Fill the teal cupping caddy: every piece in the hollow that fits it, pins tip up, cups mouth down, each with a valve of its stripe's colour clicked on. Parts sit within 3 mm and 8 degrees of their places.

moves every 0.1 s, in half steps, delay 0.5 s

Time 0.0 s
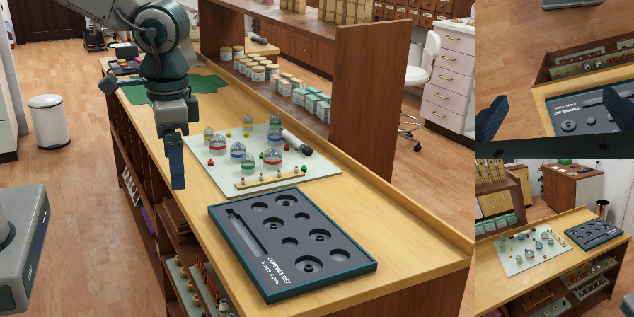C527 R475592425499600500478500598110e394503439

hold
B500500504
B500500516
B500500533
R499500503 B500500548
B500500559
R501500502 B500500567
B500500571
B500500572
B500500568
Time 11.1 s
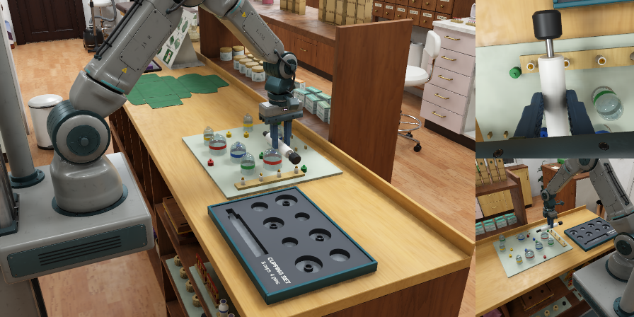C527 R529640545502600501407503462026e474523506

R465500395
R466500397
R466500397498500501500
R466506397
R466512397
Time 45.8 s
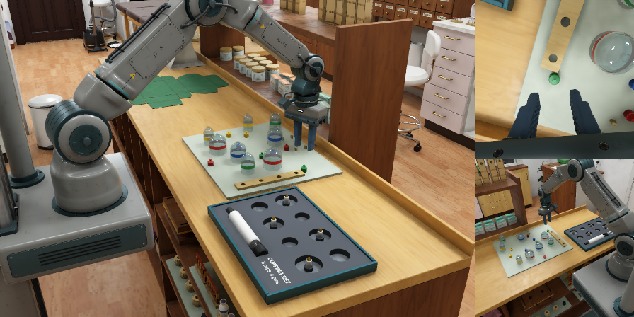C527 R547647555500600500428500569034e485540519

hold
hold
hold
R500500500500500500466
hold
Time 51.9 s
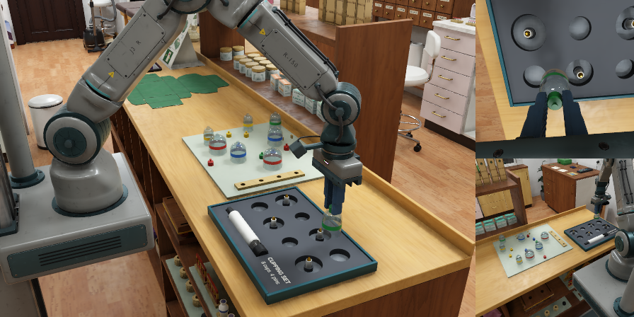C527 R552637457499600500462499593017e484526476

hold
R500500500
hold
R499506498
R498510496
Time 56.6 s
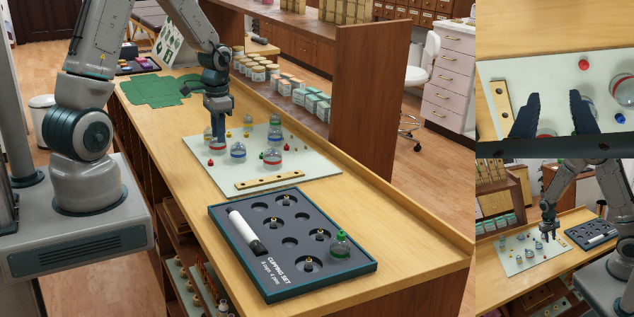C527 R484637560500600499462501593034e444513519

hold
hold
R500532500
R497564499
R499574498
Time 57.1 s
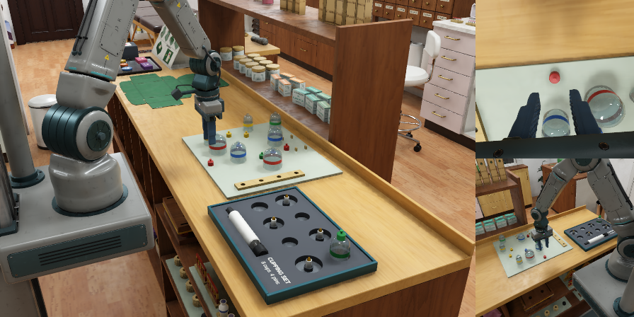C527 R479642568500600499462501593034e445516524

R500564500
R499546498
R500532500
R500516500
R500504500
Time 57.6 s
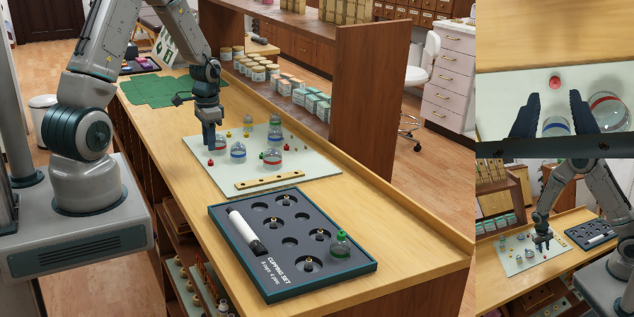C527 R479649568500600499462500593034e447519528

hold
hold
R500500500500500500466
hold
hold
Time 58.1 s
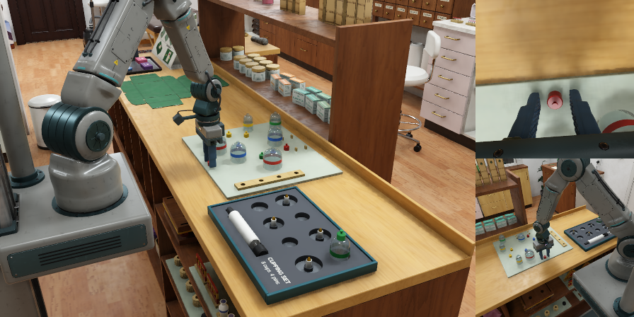C527 R479661568500600500462500593034e452525534

hold
R500496500
R500474500
R502450504
R503430512
R504422523
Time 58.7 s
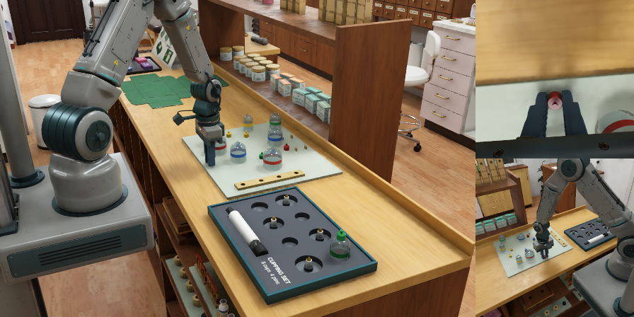C527 R479661568500600500462500593016e452525534

R510430546
R515448566
R517476576
R517498571
R513512553
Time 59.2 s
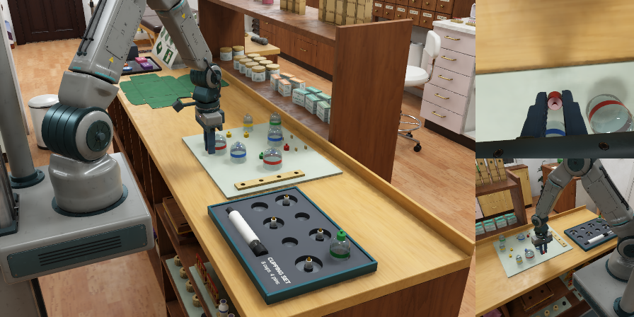C527 R480647570500600500462500593017e447518528

R508518536
R504512518
hold
hold
hold
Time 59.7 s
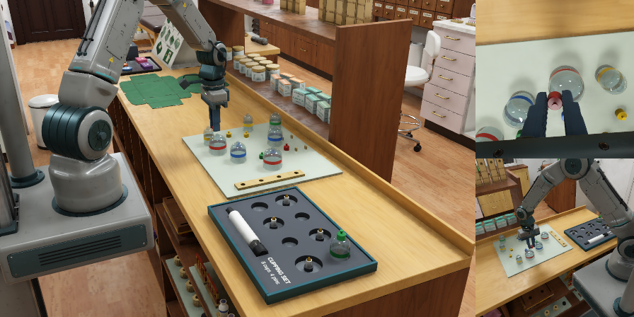C527 R483640587500600499463501593017e446521533

R498508501
R498516501
R497518499
R499518498
R500518500
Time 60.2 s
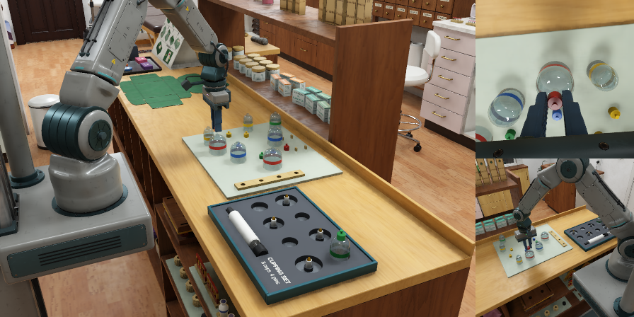C527 R484643590500600500462500593017e448525536

R500520500
R500520500
R500524500
hold
hold
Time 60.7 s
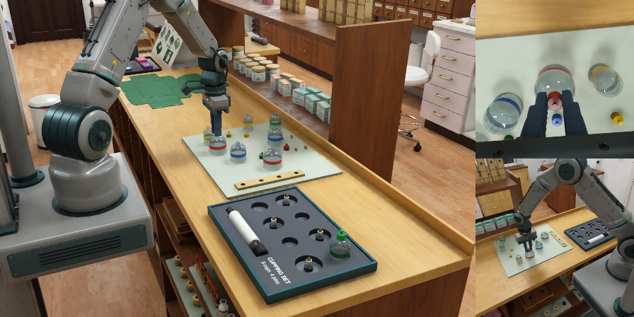C527 R484647590500600500463500593017e449527538

R500496500
R501466497
R503430488
R508412470
R520430443
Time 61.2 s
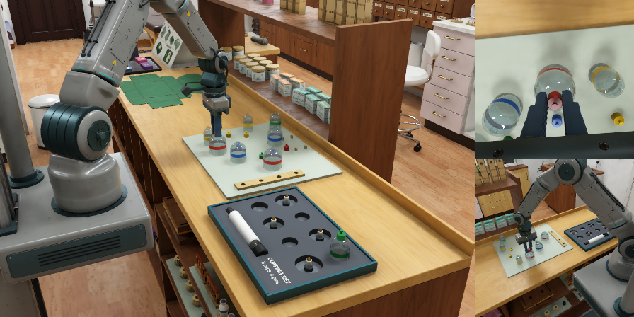C527 R484647590500600500463500593017e449527538

R531456418
R537478402
R537492397
R537500397500500500500
R537500397
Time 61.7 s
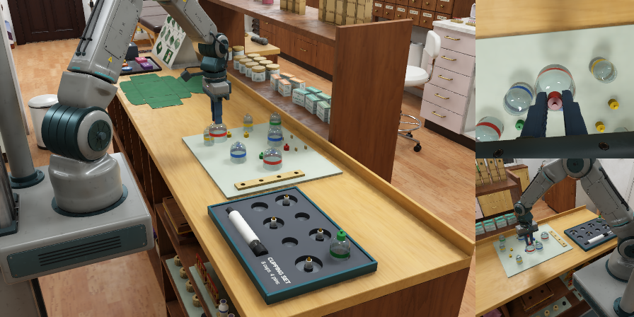C527 R486632584500600500462500593017e446518528

R536500396
R536500396
R537500397
R537500397
R537500397
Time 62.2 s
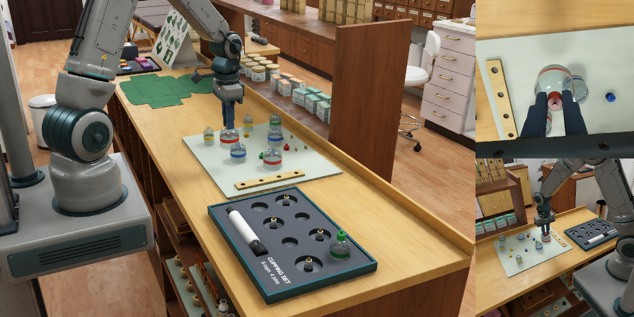C527 R496629556500600500462500593017e447511513

R539500397
R539500397
R537498397
R537498397
R536500396
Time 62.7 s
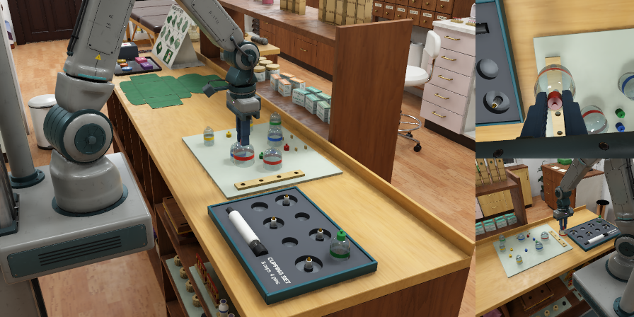C527 R506629529500600500462500593017e450508502

R536500396
R537500397
R537500397e528510479
R537500397e531512477
R537502397
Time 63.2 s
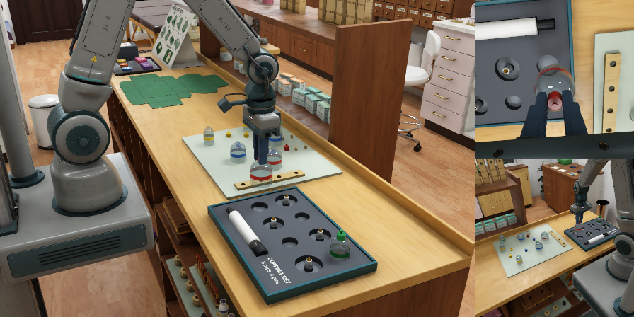C527 R516629501500600501462499593017e455508492

R536506396
R535512398
R535520403
R530532416
R524540432497500499500
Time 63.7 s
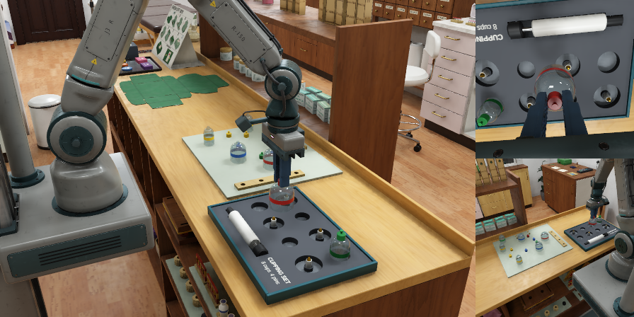C527 R526629473500600501462499593017e463511484

R516542458
R506538480
R501524493
hold
hold
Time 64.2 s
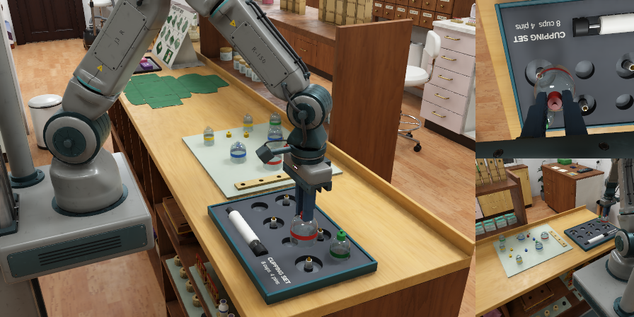C527 R535636449500600500463499593017e475519474

hold
hold
R500506500
R500510500
R500514500
R500516500
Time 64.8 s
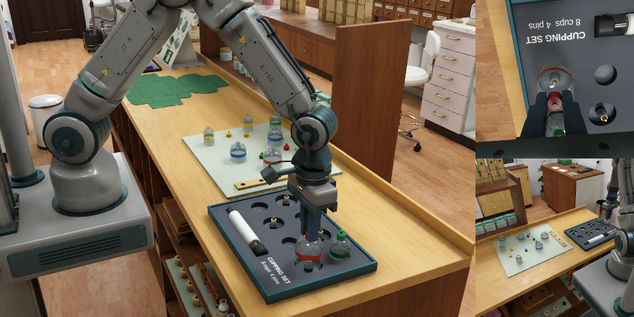C527 R536641446500600500462500593017e478521473

R500520500
R500520500
R499514498
hold
hold
hold
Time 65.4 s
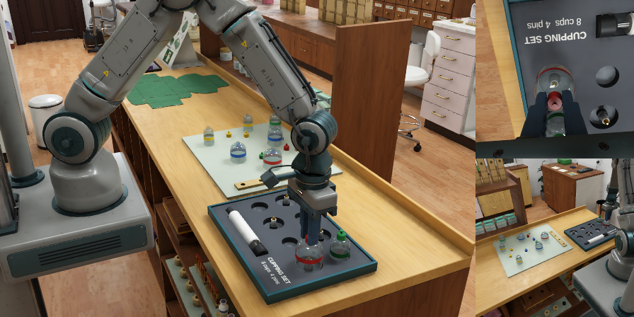C527 R536645446500600500462500593017e480523472

R501500502500500500517
hold
hold
hold
R499494498
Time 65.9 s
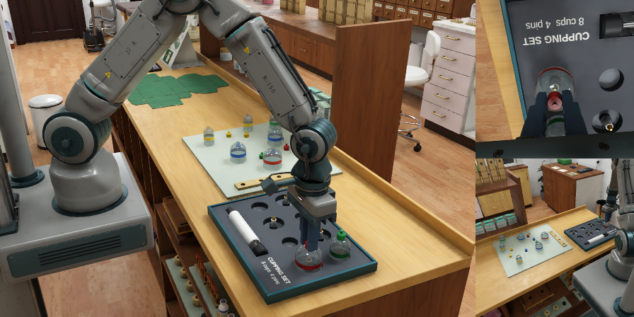C527 R536647446500600500462500593017e481524472

R500472500
R498450505
R496446535
R496456568
R496472592
R495486604
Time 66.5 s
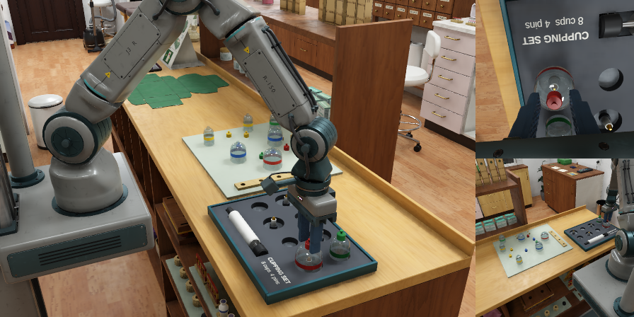C527 R536646446500600500462500593034e480523472

R494494606
R494498608
R494498608
R494500608
R494500606
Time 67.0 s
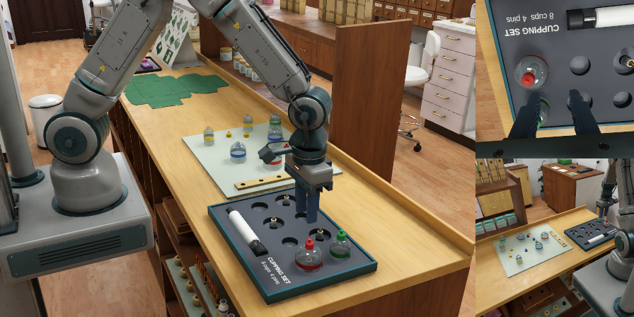C527 R535635461500600500462501593034e472517482

R494500606
R494500608
R494500608
R494500608
R494500606
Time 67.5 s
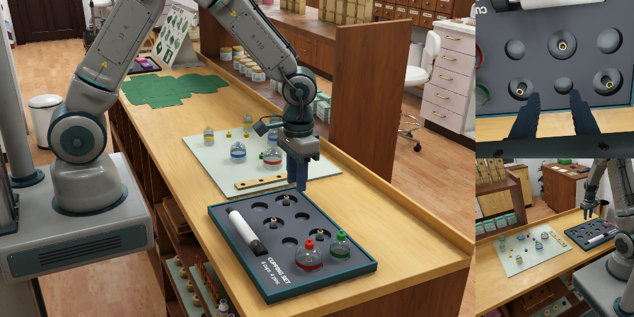C527 R533634491500600499463501593034e469516494

R494500606e493516552
R493500609e494518553
R493500609e496520550
R494500606503500501500e498522549
R494502606e498524549
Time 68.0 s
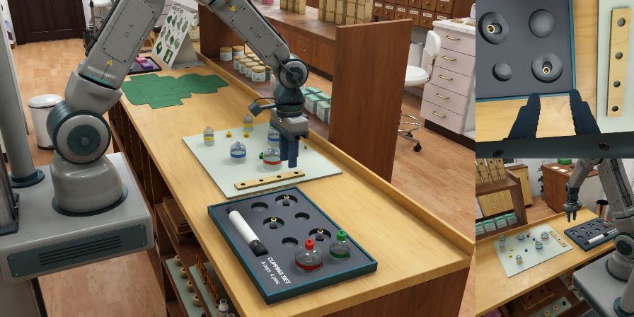C527 R531634517500600499462501593034e467517504

R494502606
R494506608
R495510604
R494516593
R495522579
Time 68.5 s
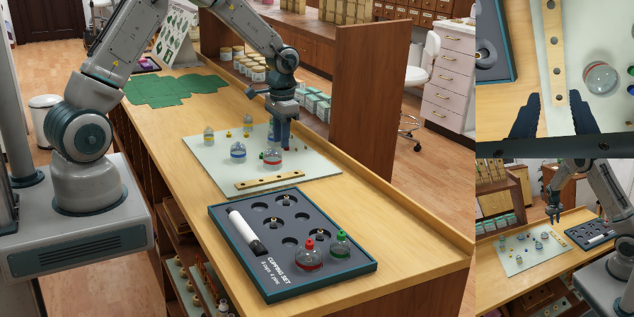C527 R529634549500600500463500593034e466524521

R496530554
R499532531
R500520513
hold
hold
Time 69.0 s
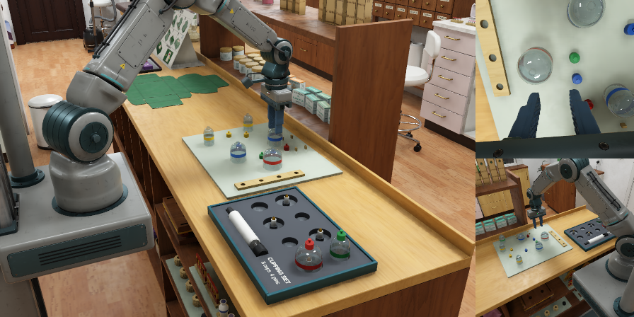C527 R528637576499600500463500593034e467534534

hold
R500532500
R500564500
R500574500
R500564500
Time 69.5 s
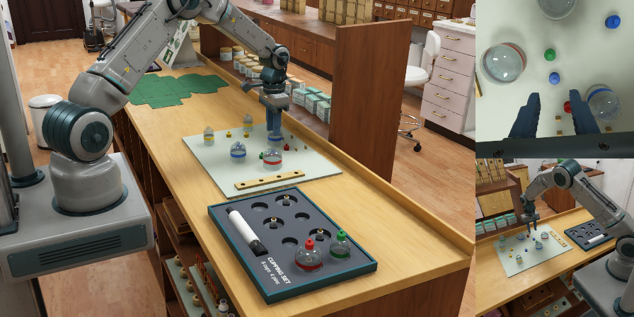C527 R527642582500600500463500593034e468537537

R499548498
R501532497
R502516499
R500504500
hold
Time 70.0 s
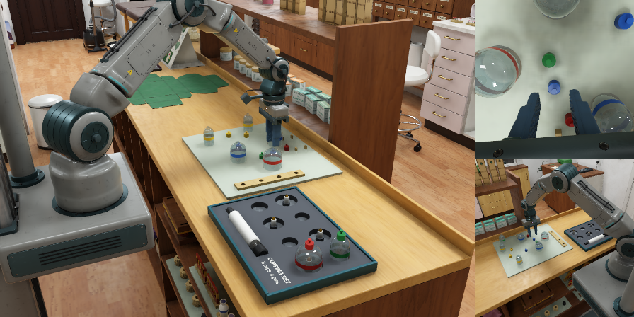C527 R527653582499600500463500593034e471543539

hold
R500498500500500500466
hold
R500500500
hold
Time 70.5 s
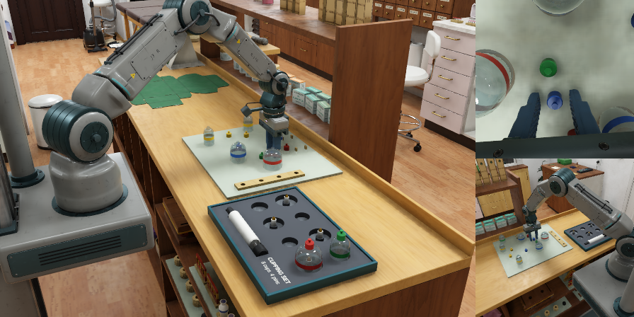C527 R527661582500600500463500593034e473547541

R500496500
R500476500
R501452502
R502432510
R503422521
R506430541
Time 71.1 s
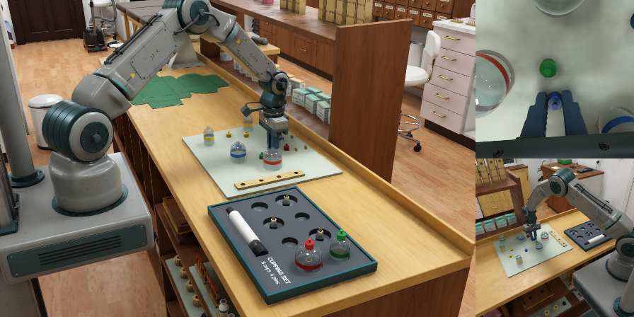C527 R527661582500600500463500593017e472547541

R509446562
R511476572
R512496569
R507512554
R505518535
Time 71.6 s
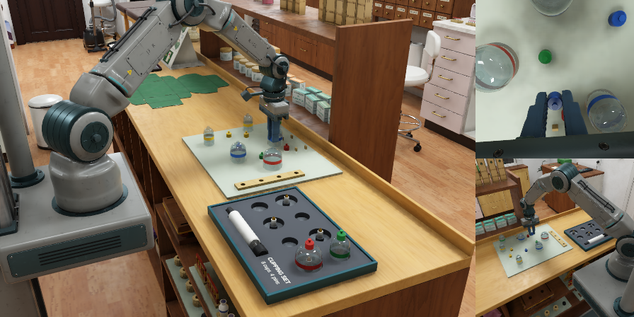C527 R528645586500600500463500593017e469541539

R503514516
R502504504
hold
hold
R499508498
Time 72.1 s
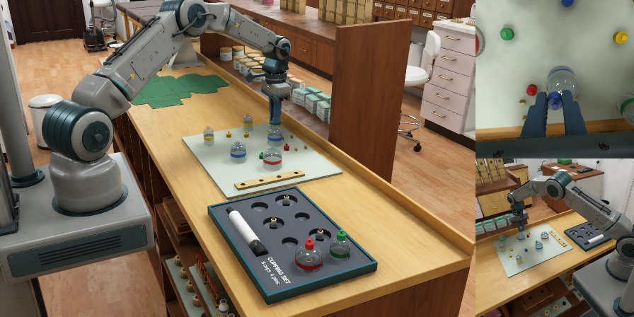C527 R530642602500600500463500593017e471552546

R497514499
R498518501
R500518500
R500518500
R500518500
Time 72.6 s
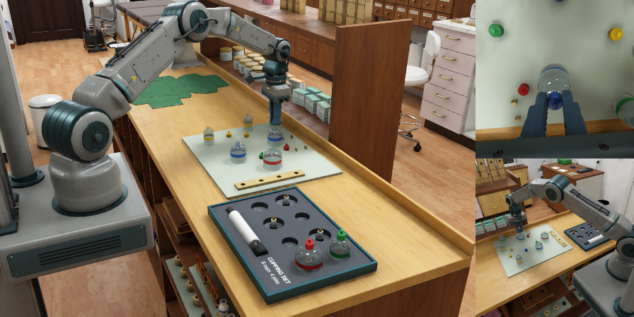C527 R530643603500600500463500593017e471553547

R500524500
R500528500
R500530500
hold
hold
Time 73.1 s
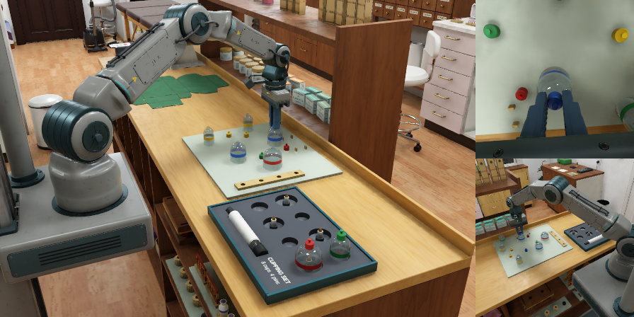C527 R530647603500600500463500593017e471555547

R500500500
R499468498
R500430491
R501406473
R506426442
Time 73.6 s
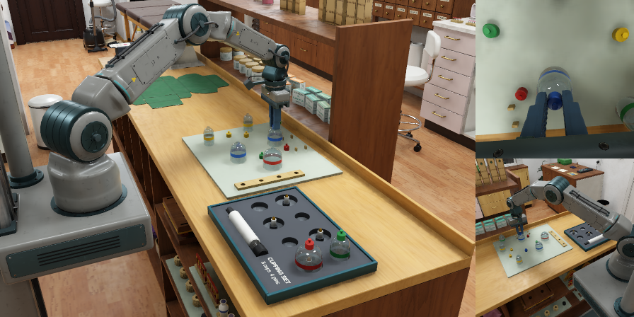C527 R530647603500600501463499593017e472555547

R512456411
R514480390
R514492386e491446451
R512498387e492454453
R511500389e496460449
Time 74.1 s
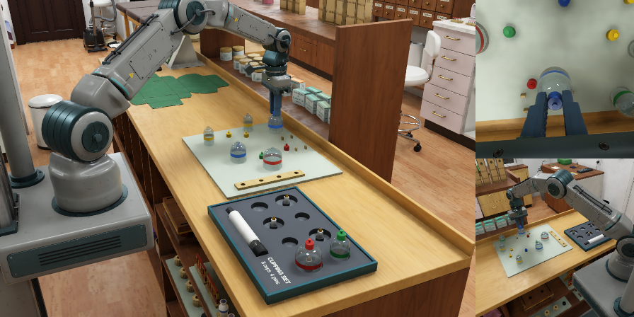C527 R531632597500600500463500593017e469544541

R512498387e502464446
R513498389
R513500389
R513500389
R514500386
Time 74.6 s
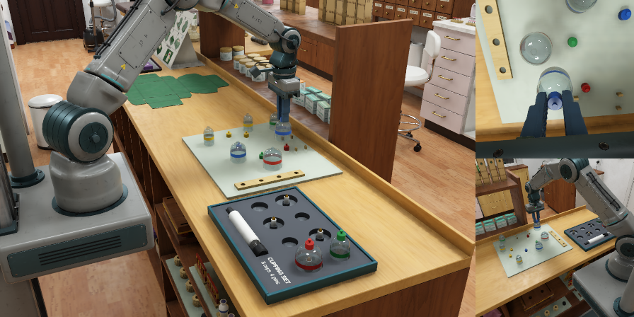C527 R534629567500600500463499593017e468529527

R512500387
R513500389
R513500389
R512500387
R512500387
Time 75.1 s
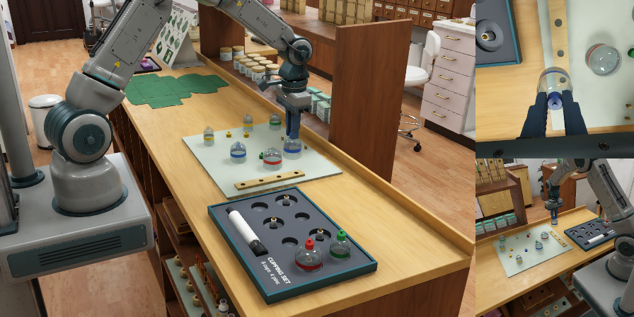C527 R538629537500600501463499593017e469522513

R512500387
R515504388
R513510389
R512518391497500499500
R510530405
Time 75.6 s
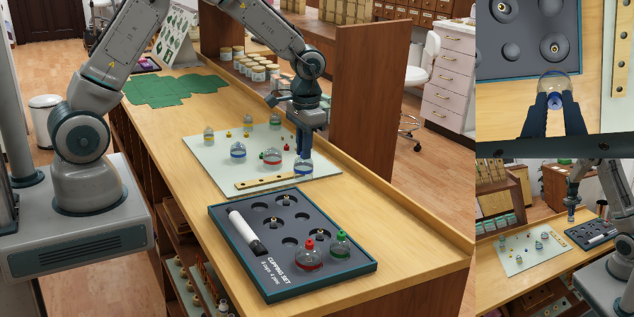C527 R541629506500600501463499593017e471518499

R508540426
R507544457
R503542483
R498526496
R498508501
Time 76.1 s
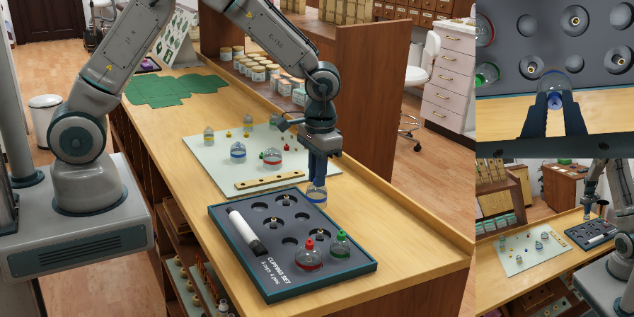C527 R545633478500600500462500593017e476520487

hold
hold
hold
hold
R500506500
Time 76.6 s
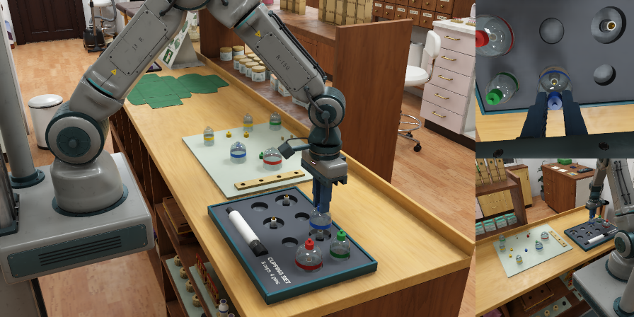C527 R545641472500600500463500593017e481524485

R500512500
R500516500
R499516498
R499520498
R500520500
R500514500
hold
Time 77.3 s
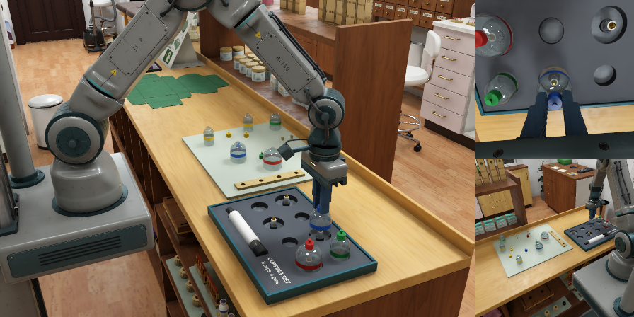C527 R546643472500600500462500593017e482525485

hold
hold
R500500500500500500517
hold
hold
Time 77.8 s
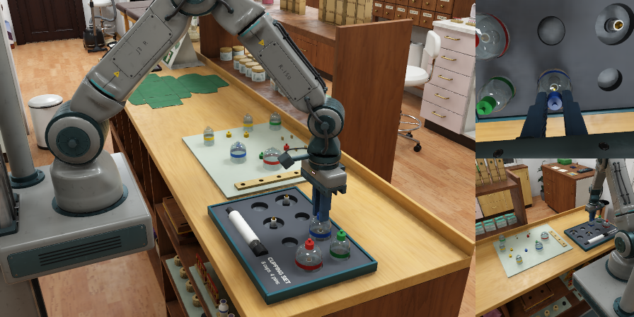C527 R546647472500600500462500593017e484527485

hold
R500496500
R500472500e486488508
R498446505
R487446539
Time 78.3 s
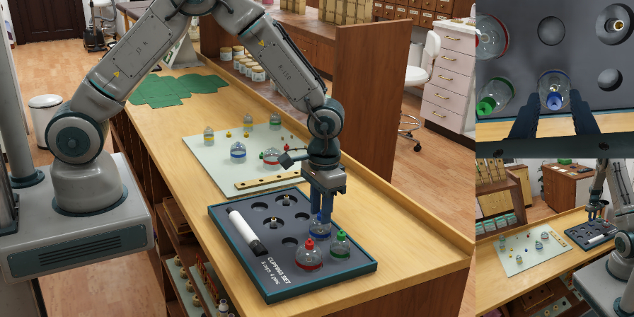C527 R546647472500600500463500593034e484527485

R473464572
R467484596
R464494604
R463498607
R463500607
R461500608
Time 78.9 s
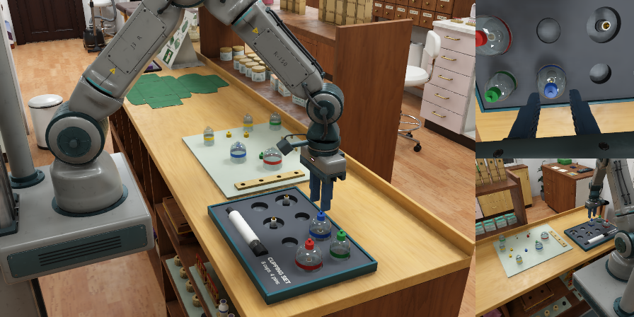C527 R544638477500600500463500593034e477521489

R461500608
R463500607
R463500607
R463500607
R461500608
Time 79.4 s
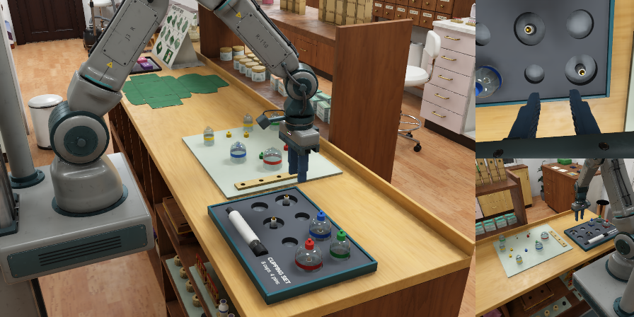C527 R534636505500600499462501593034e469518501

R461500608503500501500
R463500607
R462500605e478514552
R462500605
R461500608
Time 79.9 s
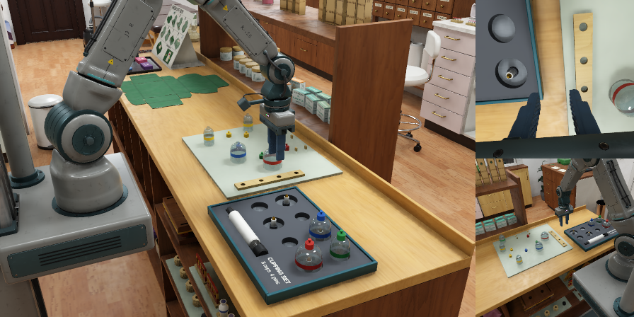C527 R523636534500600499463501593034e462518513

R463500607
R461500608
R461500608
R462500605
R462502605
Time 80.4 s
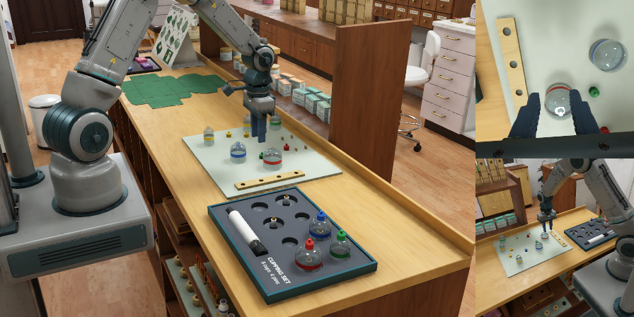C527 R514636560500600500463500593034e457521524

R462504605
R462506605
R466512595
R471516581
R478522558
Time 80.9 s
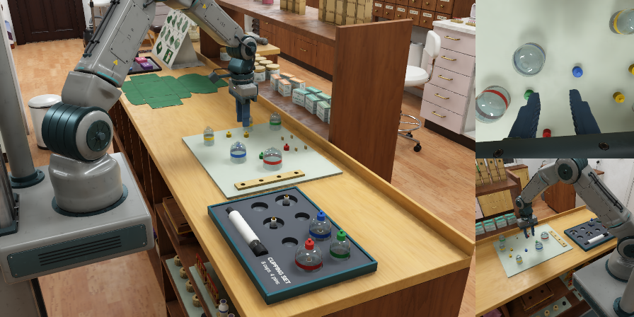C527 R502636592500600500463500593034e452530540

R486524537
R495516518
hold
hold
R499500498
